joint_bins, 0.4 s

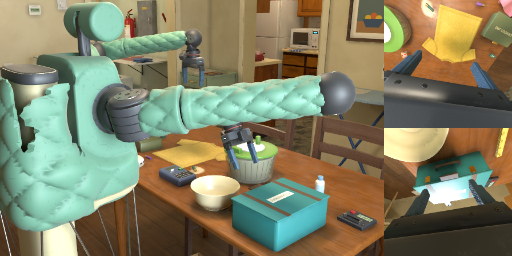R joints 105 52 -116 137 -97 104 -5, 519 -281 187, -2 -50 -87, 100 -3 0, 88. L joints 104 53 -90 108 101 -98 56, 734 266 389, 0 0 -100, 0 100 0, 110. Torso joints 648. Base. Camera -498 -1190 720, 62 73 -28, 76 -64 -1

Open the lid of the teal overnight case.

127 130 127 128 125 127 127 205 128 128 128 128 128 128 128 255 128 128 128 128
